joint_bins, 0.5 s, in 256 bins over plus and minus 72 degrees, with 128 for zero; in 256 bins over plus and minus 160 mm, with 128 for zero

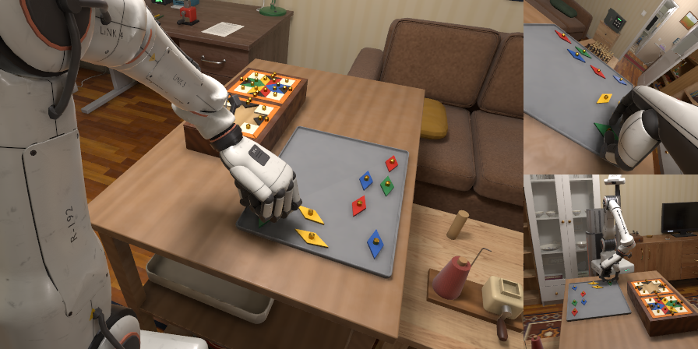R joints 5 8 123 -62 75 103, 463 -174 18, -1 0 -100, -27 -96 0, 5, tips 24 48 155, 25 86 157, 9 62 106, -14 57 93, -30 56 84. Torso joints 342. Base. Camera -87 -218 578, 77 8 -63, 13 -99 3

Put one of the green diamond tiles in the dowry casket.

128 129 128 128 127 129 0 128 132 127 129 122 128 128 128 128 128 128 128 128 128 128 128 128 128 128
